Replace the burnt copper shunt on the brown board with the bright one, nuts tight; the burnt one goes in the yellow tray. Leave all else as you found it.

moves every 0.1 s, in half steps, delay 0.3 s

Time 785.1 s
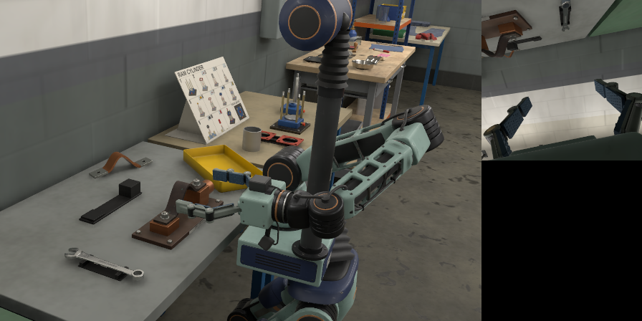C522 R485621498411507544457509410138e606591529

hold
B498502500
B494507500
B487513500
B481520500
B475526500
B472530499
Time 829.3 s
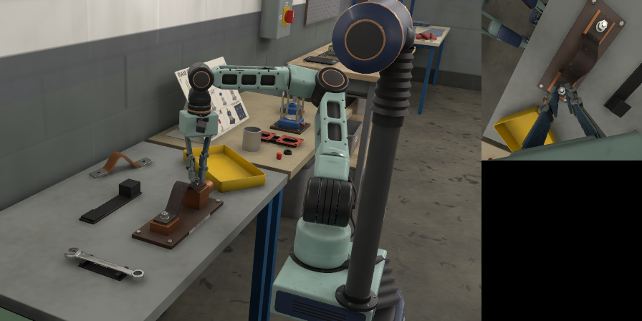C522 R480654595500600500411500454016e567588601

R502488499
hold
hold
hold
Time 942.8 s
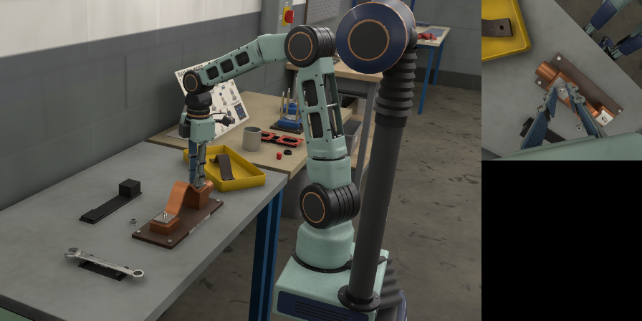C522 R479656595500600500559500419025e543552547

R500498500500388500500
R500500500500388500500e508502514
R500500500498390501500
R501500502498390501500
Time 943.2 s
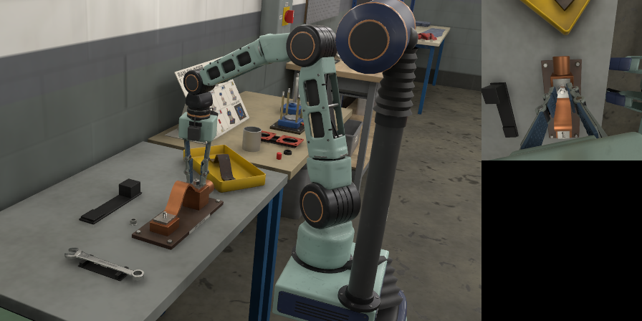C522 R479656595500600500600500491025e544551547

R500500500500388500500
R500500500500388500500
R500500500500390500500
R500500500500388500500
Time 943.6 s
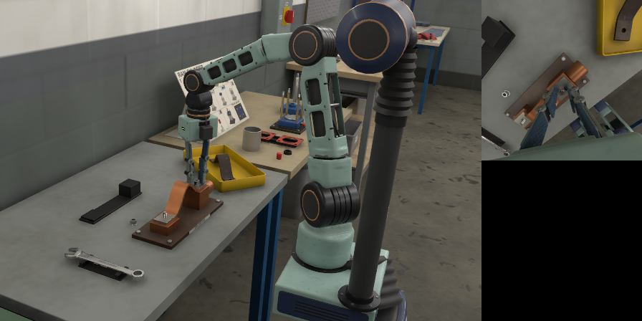C522 R479656595500600500574500568025e546552550

R499500498500388500500
R500500500498390501500e512504515
R501500502498414501500
R501500502500458500500
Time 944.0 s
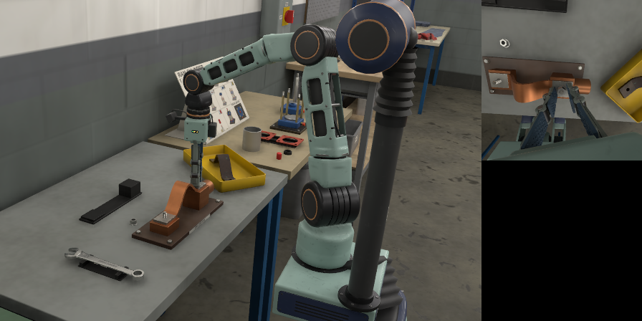C522 R479656595500600500489500599025e547552552

hold
R499500498
R500500500500500500484
hold
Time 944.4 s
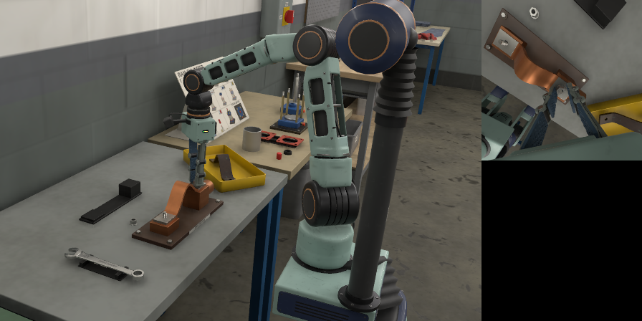C522 R479656595500600500451500587025e548553554

hold
hold
hold
hold
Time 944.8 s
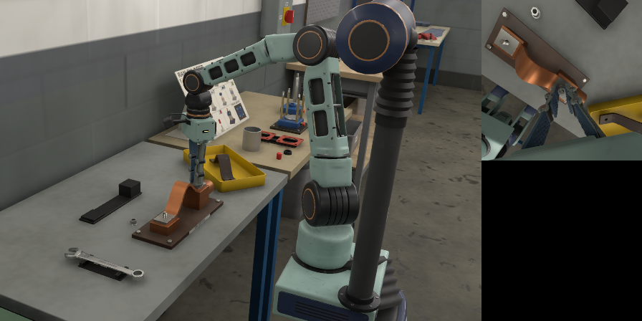C522 R479656595501600500451500587016e548553554

R499500503501526502500
R499500503501568502500
R499500503500598500500
R499500503500610500500
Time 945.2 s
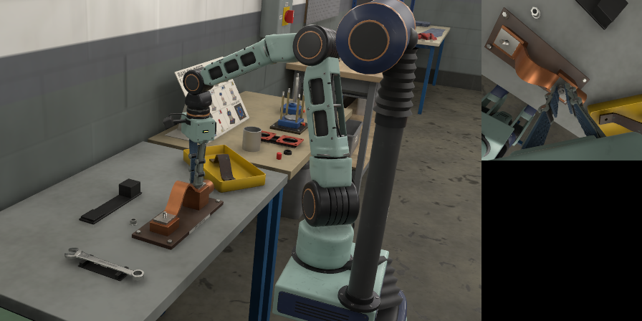C522 R479656595500600500453500588016e548553554

R499500503502610499500
R498500501501610497500
R498500501500612500500
R500500500500610500500e499498496
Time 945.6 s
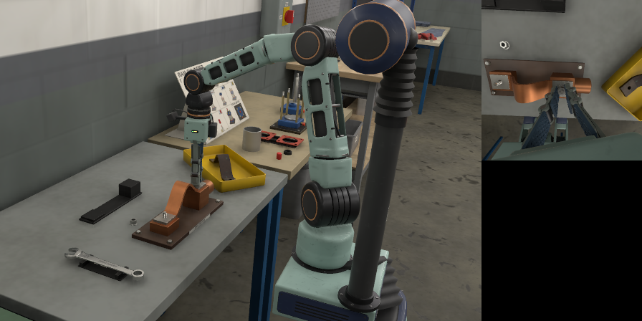C522 R479656595500600500532500595016e547552551

R502500499500612500500
R499502498502612499500
R499502498502610499500
R499500498500610500500
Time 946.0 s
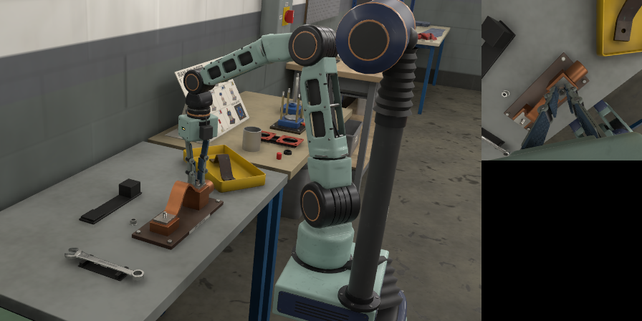C522 R479656595500600500586500551019e546552550

R497500499500610500500
R498502501500612500500
R497502499500598500500
R498502501500574500500
